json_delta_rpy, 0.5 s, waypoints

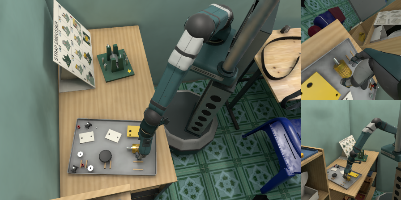R 159 593 65, 38 -14 -92, -40 87 -30, 54, tips 15 12 125, 21 81 126, 4 82 126. Base. Camera 51 906 1083, 14 -48 -87, -91 -42 8

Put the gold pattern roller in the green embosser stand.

{"arm": {"position": {"x": -0.4, "y": 0.1, "z": -34.2}, "rotation": {"roll": 5.3, "pitch": -0.5, "yaw": -0.4}, "grip": 0.55, "thumb": {"thumb_x": 0.0, "thumb_y": 0.1, "thumb_z": 0.0}, "index": {"index_x": 0.0, "index_y": 0.5, "index_z": 0.0}, "middle": {"middle_x": 0.0, "middle_y": -0.3, "middle_z": 0.0}}}
